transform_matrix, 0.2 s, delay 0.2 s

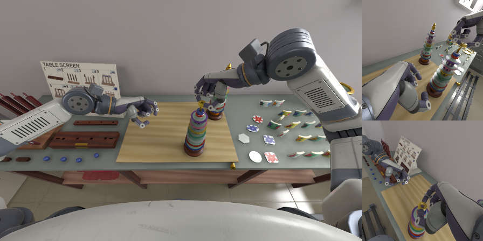R 402 -63 325, -25 40 -88, 85 53 -1, 9, tips 18 30 107, 18 63 108, 6 44 63, -10 42 56, -22 41 51. L 406 105 240, -34 -66 -67, -89 46 -1, 20, tips 16 -22 106, 17 -71 108, 7 -43 74, -10 -40 66, -21 -39 59. Base. Head 0 52. Camera 125 0 598, 62 0 -79, 0 -100 0
right matrix: -0.461 0.850 -0.254 0.402 0.752 0.526 0.397 -0.063 0.471 -0.008 -0.882 0.325; gripper: 0.009; thumb: 0.018 0.030 0.107; index: 0.018 0.063 0.108; middle: 0.006 0.044 0.063; ring: -0.010 0.042 0.056; little: -0.022 0.041 0.051
left matrix: -0.316 -0.886 -0.340 0.406 -0.595 0.464 -0.656 0.105 0.739 -0.006 -0.673 0.240; gripper: 0.020; thumb: 0.016 -0.022 0.106; index: 0.017 -0.071 0.108; middle: 0.007 -0.043 0.074; ring: -0.010 -0.040 0.066; little: -0.021 -0.039 0.059
base: 0.000 0.000 0.000
head: 0.002 0.908

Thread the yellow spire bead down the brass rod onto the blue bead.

right matrix: -0.437 0.848 -0.299 0.404 0.780 0.523 0.344 -0.063 0.448 -0.083 -0.890 0.322; gripper: 0.000; thumb: 0.018 0.037 0.103; index: 0.019 0.054 0.104; ring: -0.011 0.042 0.056; little: -0.021 0.040 0.052
left matrix: -0.316 -0.886 -0.340 0.406 -0.595 0.464 -0.657 0.106 0.739 -0.005 -0.673 0.240; thumb: 0.017 -0.022 0.106; index: 0.016 -0.072 0.108; middle: 0.007 -0.044 0.073; ring: -0.010 -0.040 0.065
head: 0.003 0.908
